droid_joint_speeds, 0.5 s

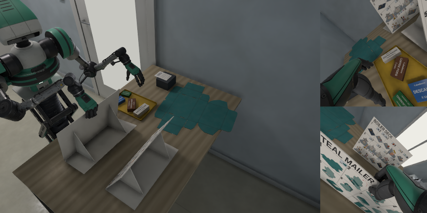R joints 77 15 -59 84 49 -96 46, 547 7 1079, -18 -3 -98, 97 15 -18, 0, tips 16 37 123, 21 50 125, 4 49 123, -13 48 121, -27 49 109. L joints 6 23 31 117 32 -94 -11, 421 442 969, -1 0 -100, -100 -8 1, 96, tips 15 12 123, 21 -106 124, 4 -106 125, -13 -107 122, -28 -104 102. Torso joints 315. Base. Camera 1378 -418 1931, -47 56 -69, 77 63 -1

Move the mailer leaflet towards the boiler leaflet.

[0.07, 0.01, 0.06, 0.12, 0.04, -0.16, 0.05, 1.00, 0.000, 0.000, 0.000, 0.000, 0.000, 0.000, 0.000, 0.000, 0.000, 0.000, 0.000, 0.000, 0.000, 0.000, 0.000, 0.00, 0.00, 0.00, 0.00, 0.00, 0.00, 0.00, 0.00, 0.000, 0.000, 0.000, 0.000, 0.000, 0.000, 0.000, 0.000, 0.000, 0.000, 0.000, 0.000, 0.000, 0.000, 0.000, 0.000, 0.000, 0.000, 0.000]
